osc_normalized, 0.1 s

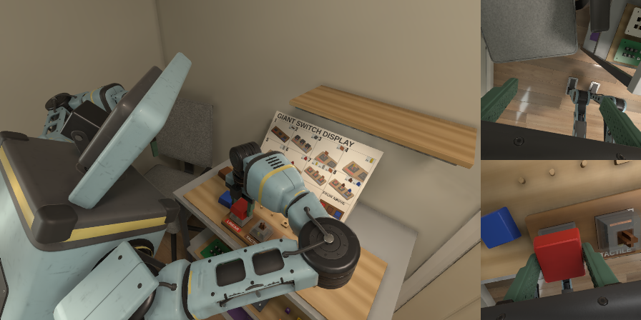R 442 -171 92, 0 0 -100, 0 -100 0, 55. L 383 309 122, 0 0 -100, 0 -100 0, 110. Base. Camera 58 -479 658, 61 52 -60, 67 -74 5

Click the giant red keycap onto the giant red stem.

[0.000, 0.000, 0.000, 0.000, 0.000, 0.000, -0.28, 0.000, 0.000, 0.000, 0.000, 0.000, 0.000, -1.00, 0.000, 0.000, 0.000]
